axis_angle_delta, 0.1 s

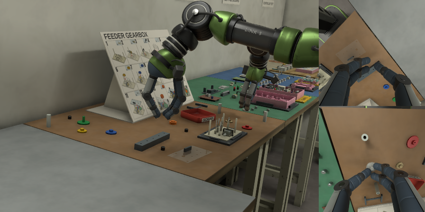R 375 -258 48, 13 12 -98, -6 99 11, 0, tips 0 -10 145, 12 12 148, -12 4 145. L 405 283 118, 0 0 -100, 71 71 0, 8, tips 0 13 146, 12 -12 146, -12 -12 147. Base. Camera -87 1169 391, 48 -84 -25, -86 -51 9

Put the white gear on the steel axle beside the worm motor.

right position: -0.2 1.9 2.3; rotation: 0.00 0.01 1.00 6.0; gripper: 0.0; thumb: 0.0 0.4 -0.2; index: 0.0 -0.7 -0.3; middle: 0.0 0.0 0.0
left gripper: 0.8; thumb: 0.0 0.0 0.0; index: 0.0 0.0 0.0; middle: 0.0 0.0 0.0
base: 0.0 0.0 0.0
